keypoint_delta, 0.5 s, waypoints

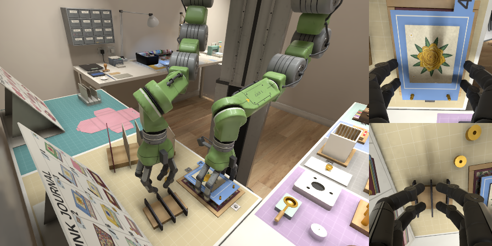R -57 441 424, 2 100 -3, 83 0 56, 17, tips 18 -16 146, 18 17 146, -18 17 147, -18 -16 147. L 124 485 469, -1 100 1, 73 0 68, 104, tips 18 61 147, 18 -59 147, -18 -59 146, -18 61 146. Base. Camera 518, 2 49 87, 100 -5 0

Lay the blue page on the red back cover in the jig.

R500500500496500498504500503i500499500m500499500r500500500 L500511500489500491511500511t500498500i500504501m500504501r500496500 B500500500
